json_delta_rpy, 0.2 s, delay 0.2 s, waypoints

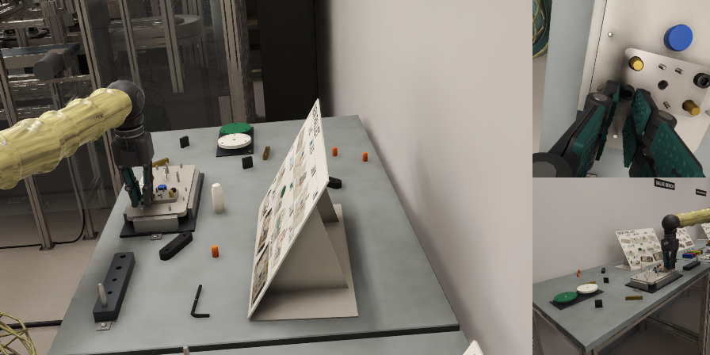R 558 -397 72, 1 1 -100, 85 -53 0, 16. Base. Camera 227 -1653 672, 42 80 -42, 86 -50 -8

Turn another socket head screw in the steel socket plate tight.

{"arm": {"position": {"x": 1.9, "y": -1.2, "z": 0.5}, "rotation": {"roll": -0.4, "pitch": 0.0, "yaw": 6.1}}, "base": {"forward": 0.1, "left": 0.0, "turn_left": 0.0}}
